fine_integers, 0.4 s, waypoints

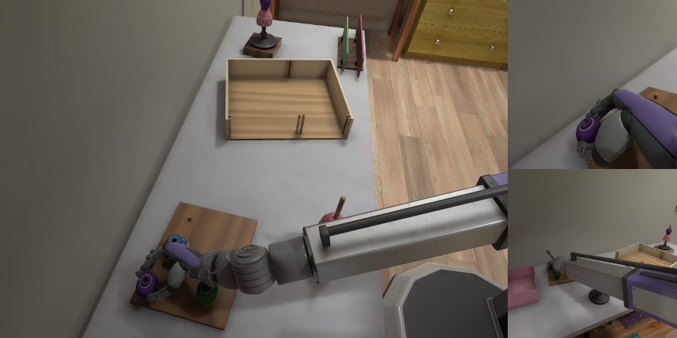R 969 216 53, 67 47 -57, 57 -82 0, 40, tips 15 16 122, 24 70 123, 6 73 123, -8 29 70, -16 30 60. Camera 745 487 730, 6 -66 -75, -99 -13 4
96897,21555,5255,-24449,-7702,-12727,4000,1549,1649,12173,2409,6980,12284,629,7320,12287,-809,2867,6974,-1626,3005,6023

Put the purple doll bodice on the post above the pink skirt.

96841,21487,8754,-24422,-7750,-12705,2527,1564,2728,11976,2306,6571,12246,628,6606,12143,-809,2768,6576,-1621,3013,5773
